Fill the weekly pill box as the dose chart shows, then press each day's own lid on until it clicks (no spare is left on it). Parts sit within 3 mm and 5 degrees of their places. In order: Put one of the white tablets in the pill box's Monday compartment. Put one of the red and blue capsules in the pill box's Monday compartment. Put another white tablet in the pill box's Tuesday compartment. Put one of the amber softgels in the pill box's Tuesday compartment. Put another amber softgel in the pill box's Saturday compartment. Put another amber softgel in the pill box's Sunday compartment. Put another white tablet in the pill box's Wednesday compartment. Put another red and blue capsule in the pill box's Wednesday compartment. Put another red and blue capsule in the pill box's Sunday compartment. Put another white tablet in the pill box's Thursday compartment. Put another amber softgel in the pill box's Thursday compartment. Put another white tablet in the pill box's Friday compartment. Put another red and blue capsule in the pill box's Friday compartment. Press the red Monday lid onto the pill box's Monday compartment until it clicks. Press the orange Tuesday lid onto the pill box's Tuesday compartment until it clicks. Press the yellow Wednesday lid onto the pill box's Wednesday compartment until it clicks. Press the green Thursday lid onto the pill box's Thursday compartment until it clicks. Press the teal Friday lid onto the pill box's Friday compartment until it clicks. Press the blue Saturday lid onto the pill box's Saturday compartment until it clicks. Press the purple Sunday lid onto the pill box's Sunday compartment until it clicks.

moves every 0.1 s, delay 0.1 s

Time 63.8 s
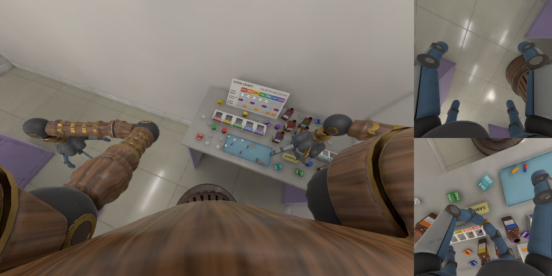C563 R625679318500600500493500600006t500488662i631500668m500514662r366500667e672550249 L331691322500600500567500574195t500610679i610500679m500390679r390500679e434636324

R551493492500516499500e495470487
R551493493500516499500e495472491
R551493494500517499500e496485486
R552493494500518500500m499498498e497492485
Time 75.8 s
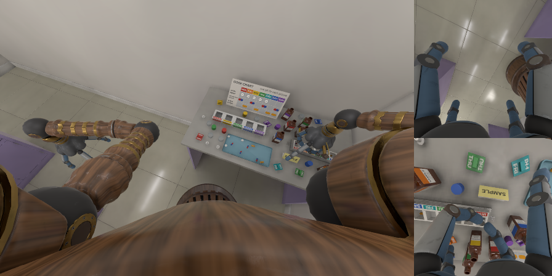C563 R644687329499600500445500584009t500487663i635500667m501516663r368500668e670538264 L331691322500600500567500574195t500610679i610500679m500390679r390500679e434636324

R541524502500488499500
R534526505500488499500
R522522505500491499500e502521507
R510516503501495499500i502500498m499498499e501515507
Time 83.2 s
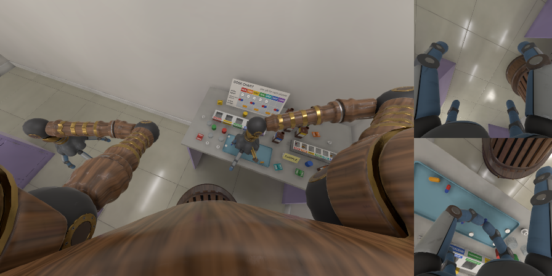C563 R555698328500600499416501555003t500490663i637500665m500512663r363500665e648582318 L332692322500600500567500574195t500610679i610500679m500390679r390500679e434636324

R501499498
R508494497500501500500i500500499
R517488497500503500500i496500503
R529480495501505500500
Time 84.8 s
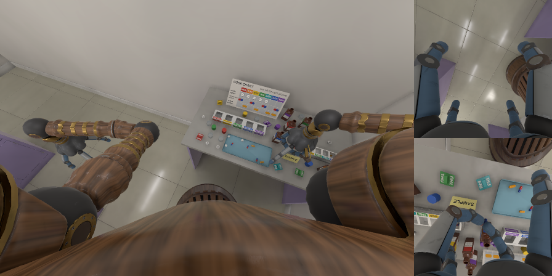C563 R616679323500600500445500584003t500490663i632500668m500512663r366500667e671542263 L331691322500600500567500574195t500610679i610500679m500390679r390500679e434636324

R552512502500514500500e502503482
R552514505500515500500e502509488
R551516508500516499500e503514492
R548519511500518499500e503519498
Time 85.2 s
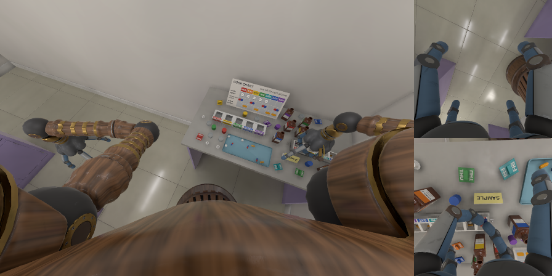C563 R640685325499600499465500594003t500490663i632500668m500512663r366500667e671544255 L331691322500600500567500574195t500610679i610500679m500390679r390500679e434636324

R546521514500519499500e502523505
R540524518501519499500e502526510
R532524520501517498500m500496497e501529515
R521521515500512498500e500524514 Le500501500
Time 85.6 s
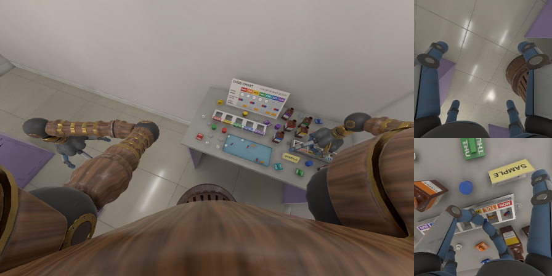C563 R660695331499600499493501600003t500490663i632500668m500512663r366500667e672554255 L331692322500600500567500574195t500610679i610500679m500390679r390500679e434636324

R510517509500507499500t500501500m500497498r497500498e500518511
R504506504501503499500m500499500r499500499e500507507
Rt500499500m500501500r501500500e500503503
Rt500499499m500502500r501500501
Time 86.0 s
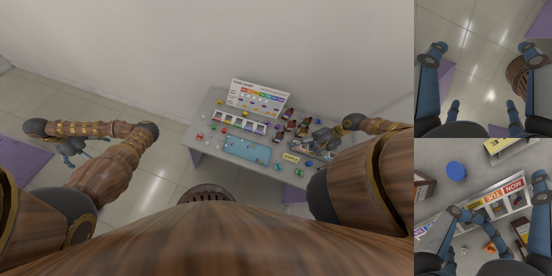C563 R667702336499600499506501600003t500489663i632500668m500512663r365500667e672561259 L331691322500600500567500574195t500610679i610500679m500390679r390500679e433636324

R498499499t500498499m500502500
Rt500497500m500503500
Rt500494500i503500498m500505500r498500498
Ri508500494m500503500r493500495
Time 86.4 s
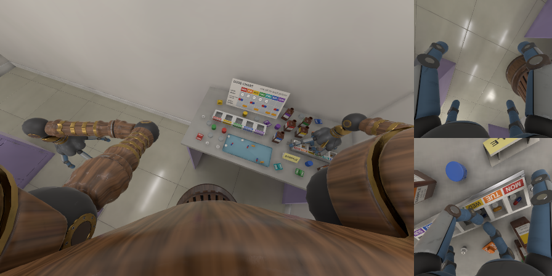C563 R667702336500600500505500600008t500487663i632500668m500514663r365500667e672561259 L331691322500600500567500574195t500610679i610500679m500390679r390500679e434636324

Ri510500492m500502500r491500493
Ri510500492r492500493
Rr495500495
Ri504500497r497500497
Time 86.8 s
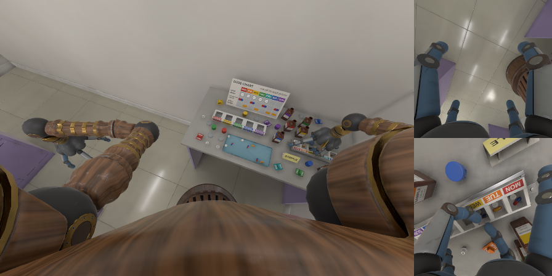C563 R666702336500600500505500600016t500482663i641500661m500518663r358500661e672561259 L331691322500600500567500574195t500610679i610500679m500390679r390500679e434636324

Ri502500498
Rr498500499
hold
R499497499t500497500i504500496m500503500
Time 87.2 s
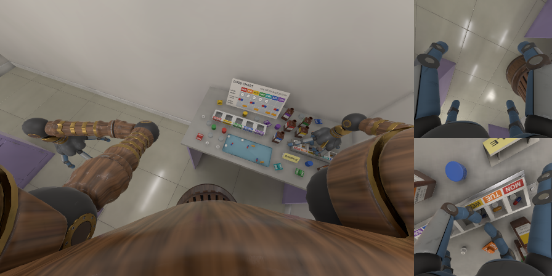C563 R666702336500600500505500600016t500482663i644500660m500518663r354500658e672561259 L331691322500600500567500574195t500610679i610500679m500390679r390500679e434636324

R497490499t500496500i505500496m500504500
R492480499500499500500
R482471500500498500500
R470466501500497500500i501500499
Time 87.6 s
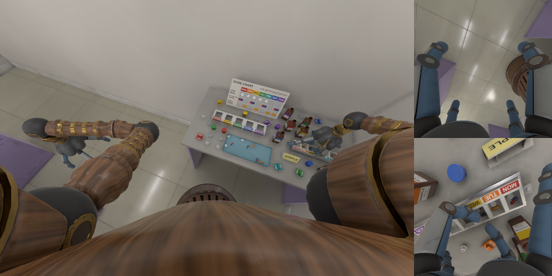C563 R665698336500600500505500600023t500479663i645500658m500521663r354500657e672558258 L331691322500600500567500574195t500610679i610500679m500390679r390500679e433636324

R458470502500495500500e498476509
R451477502500494500500e497482516
R448482503500494500500e497488518
R447483502499493501500e496492521
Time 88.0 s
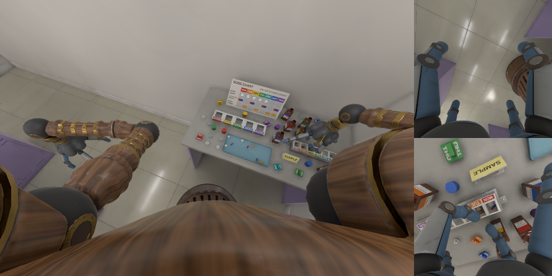C563 R649686337501600500498500600024t500479663i646500657m500522663r354500657e672548261 L331692322500600500567500574195t500610679i610500679m500390679r390500679e434636324

R448483502499493501500e496491523
R448484502500494500500
R447487502500494500500
R446490502500493501500
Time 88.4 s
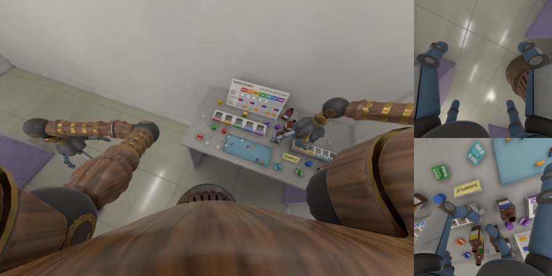C563 R626679338501600500488500599024t500479663i646500657m500522663r354500657e670544269 L331691322500600500567500574195t500610679i610500679m500390679r390500679e434636324

R445495503500493501500e493508535
R445499503500494501500e490511541
R444501503500494501500e488515543
R445501502500493500500
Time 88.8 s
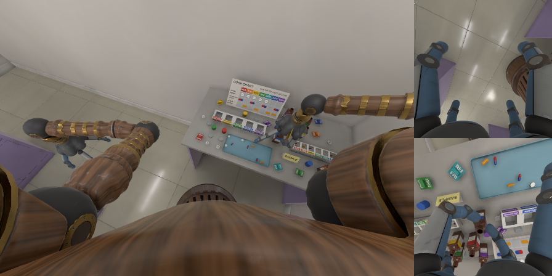C563 R602677340500600500479500598024t500479663i646500657m500522663r354500657e667547284 L331691322500600500567500574195t500610679i610500679m500390679r390500679e434636324

R445502502500493500500
R445504502500493501500
R447510502500494501500e476525547
R449516502500494500500e472527548
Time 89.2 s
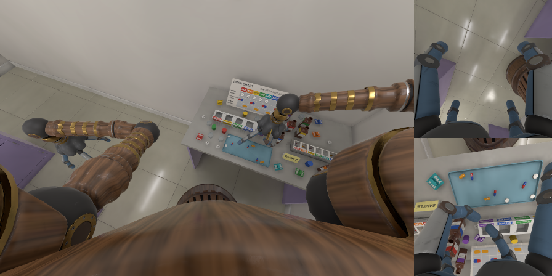C563 R578678341500600500469500595024t500479663i646500657m500522663r354500657e660556303 L332691322500600500567500574195t500610679i610500679m500390679r390500679e434636324

R450520502500494500500e468531546
R451521501500494500500
R453520502500494501500
R458520501500495501500
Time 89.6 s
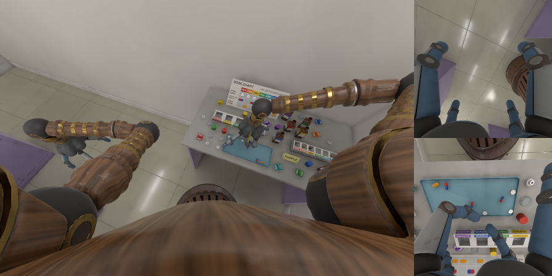C564 R556687342501600499460501592024t500479663i646500657m500522663r354500657e647569322 L332692321500600500567500574195t500610679i610500679m500390679r390500679e434636324

R471517500501496500500
R485514499e484513513
R494508500
hold
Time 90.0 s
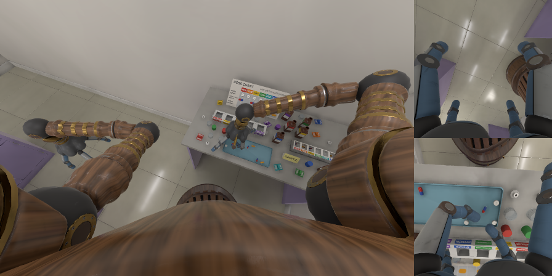C564 R543694343501600499455501589024t500479663i646500657m500522663r354500657e636579332 L332692321500600500567500574195t500610679i610500679m500390679r390500679e435636324

hold
hold
R500500499
hold
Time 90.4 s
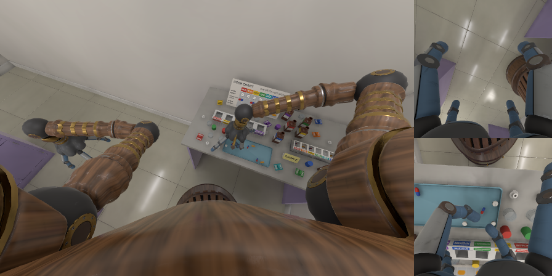C563 R542695343500600500455500589024t500479663i646500657m500522663r354500657e635579332 L332691321500600500567500574195t500610679i610500679m500390679r390500679e434636324

hold
hold
R500509499
R500519499500499500500
R500525499
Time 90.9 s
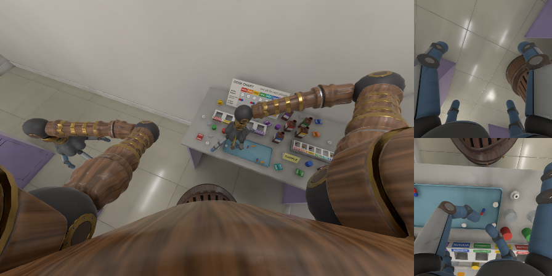C563 R542698343500600500455501589024t500479663i646500657m500522663r354500657e635581332 L332691321500600500567500574195t500610679i610500679m500390679r390500679e434636324

R500525499
R501519498
R501511498e497505501
R500505499
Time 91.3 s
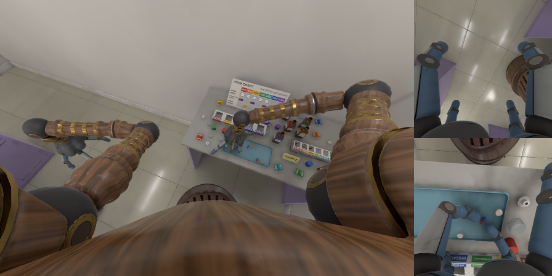C564 R543707343500600499454501589024t500479663i646500657m500522663r354500657e634588331 L332691321500600500567500574195t500610679i610500679m500390679r390500679e434636324

hold
hold
Rt500502501m500498501
Rt500504501m500496501
Rt500505500
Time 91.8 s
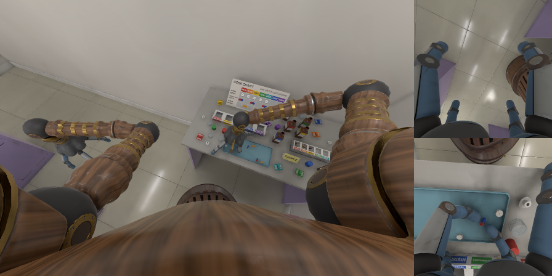C563 R542708343500600500454500589022t500479663i646500657m500521663r354500657e633588332 L332692321500600500567500574195t500610679i610500679m500390679r390500679e434636324

Rt500505500m500495500
Rt500505500m500495500
Rt500505500m500495500
Rt500505500m500495500
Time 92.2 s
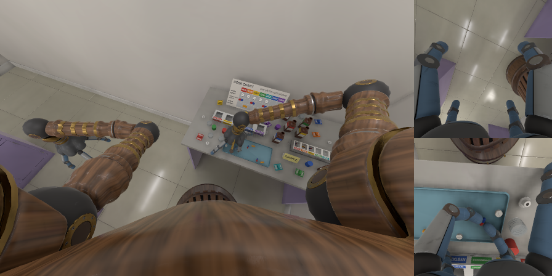C563 R542708343500600500454500589010t500486663i646500657m500515663r354500657e633588332 L332692321500600500567500574195t500610679i610500679m500390679r390500679e434636324

Rt500505500m500495500
Rt500502500m500498500
Rt500501499i498500502m500498498r502500501
Rt500501498i495500504r504500504
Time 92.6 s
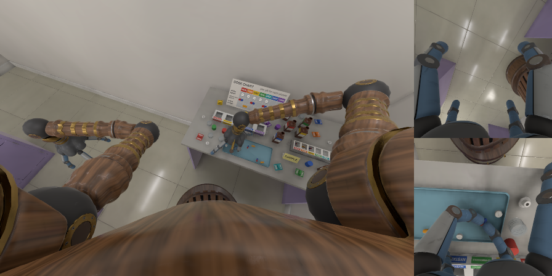C563 R542708343500600500454500589004t500490663i646500657m500513663r354500658e633588332 L332692321500600500567500574195t500610679i610500679m500390679r390500679e434636324

R500497499t500502499i494500505m500496498r506500505
R500491499t500502499i494500505r508500506
R500484499i493500505
R501479499i494500505r506500505
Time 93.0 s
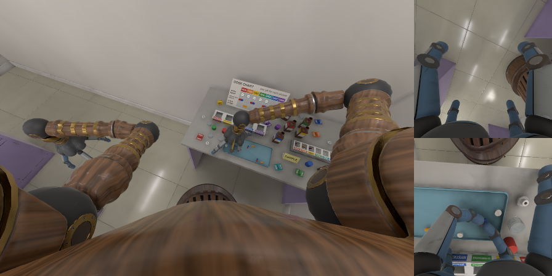C564 R542706343500600500454500589003t500490663i640500663m499512663r362500664e633587332 L332692321500600500567500574195t500610679i610500679m500390679r390500679e434636324

R500480499i495500504r505500503
R500485499
R500492499i500500499m501497498r502500501
hold
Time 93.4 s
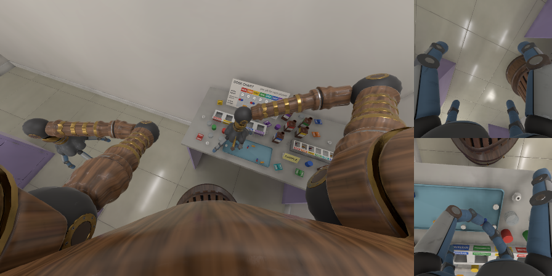C563 R542698343500600500454500589003t500490663i634500667m499512663r368500668e635583332 L332692321500600500567500574195t500610679i610500679m500390679r390500679e434636324

Ri499500500r500500501
R500499499i497500502r501500501
R501498499
R509496497500502500500e506494496
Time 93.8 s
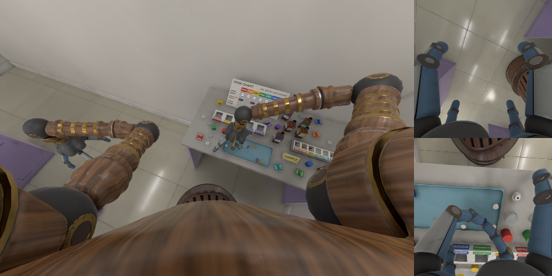C563 R542698343500600500454501589003t500490663i633500667m500512663r367500668e635582332 L332692321500600500567500574195t500610679i610500679m500390679r390500679e434636324

R518493494500503500500e515489489
R530488491500505501500e525484478
R540484488500507500500e534478469
R546482486500509500500e536475462
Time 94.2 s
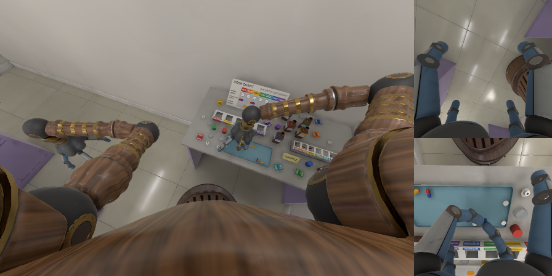C564 R553694340500600500460500592003t500490663i631500669m500512663r369500669e642577326 L332692321500600500567500574195t500610679i610500679m500390679r390500679e434636324

R548481486500509500500e533473459
R548481487500509500500e531472456
R548482487500509499500e528471455 Le500501500
R549485486499510499500e524471454 Le500501499
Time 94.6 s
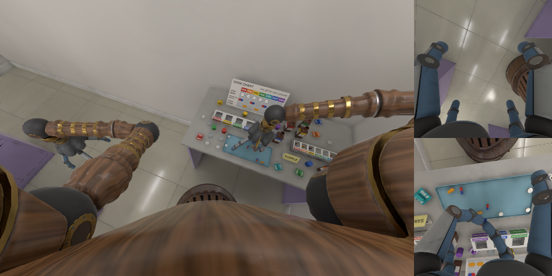C563 R573686335500600500473500596003t500490663i631500669m500512663r368500669e657565307 L332691322500600500567500574195t500610679i610500679m500390679r390500679e434636324

R550488486499510500500e520472453
R550490487500510500500e517474452
R550490487500511499500e514475453
R550490487500511499500e510477454
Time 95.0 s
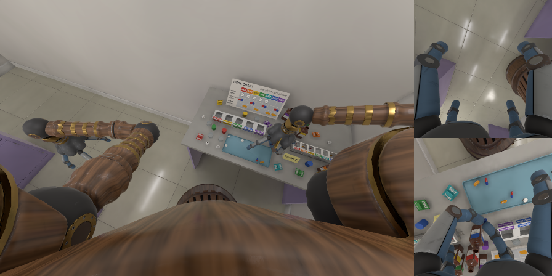C563 R593682330500600500486500599003t500490663i631500669m500512663r368500669e667553285 L332691322500600500567500574195t500610679i610500679m500390679r390500679e434636324

R550490487500511499500e507475456
R551490487500512500500e503476458
R551490488500512500500e501478461
R550490489500513499500e500480464
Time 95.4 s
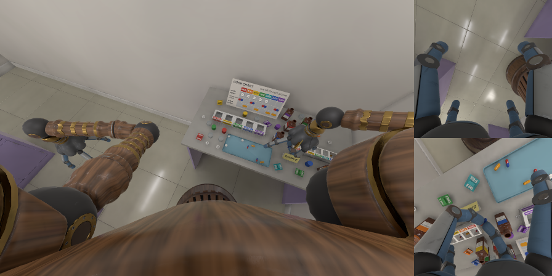C563 R618677324500600500506500600003t500490663i631500669m500512663r368500669e670542264 L331691322500600500567500574195t500610679i610500679m500390679r390500679e434636324

R550490489500513499500e498483468
R551490489500513499500e497485470
R551491489500514499500e496488474
R551495490500515499500e497494477
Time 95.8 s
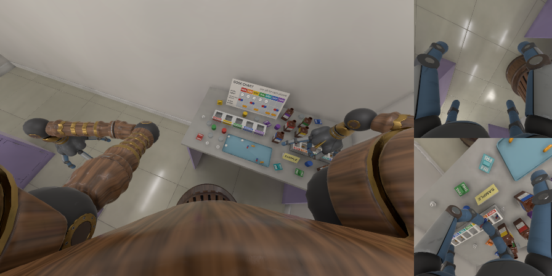C563 R641673320500600500525500597003t500490663i631500669m500512663r368500669e670534249 L331691322500600500567500574195t500610679i610500679m500390679r390500679e434636324

R550499491500515500500e499500480
R551502491500516500500e500505483
R552504491500517499500e501509487
R552505493500519499500e502512491
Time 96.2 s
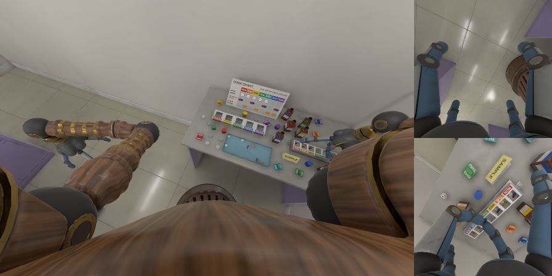C563 R664673316500600499548501588003t500490663i631500669m500512663r368500669e669533239 L331691322500600500567500574195t500610679i610500679m500390679r390500679e434636324

R551507495500520499500e502511495
R548514496500520499500e504519503
R545521498500521499500e505524505
R541529501500522499500e506530510
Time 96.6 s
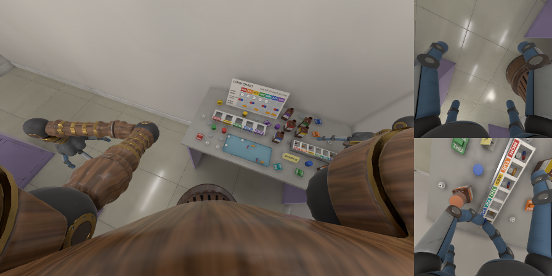C563 R686678315499600499572501569003t500490663i631500669m500512663r368500669e670540236 L331691322500600500567500574195t500610679i610500679m500390679r390500679e434636324

R536536503500521499500e506535515
R529539505500520499500e505537518
R522538506500519498500e503535518 Le502500500
R513529505501513498500e502525515
